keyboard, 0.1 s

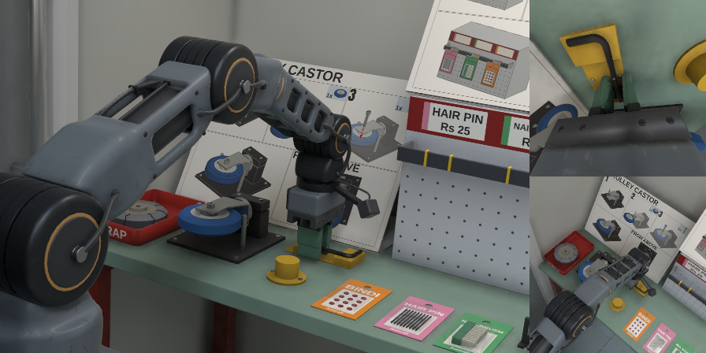R 112 506 1327, 1 100 2, -53 2 -85, 17. Camera 1342, 2 28 96, 100 -6 0

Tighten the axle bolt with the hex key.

> z4
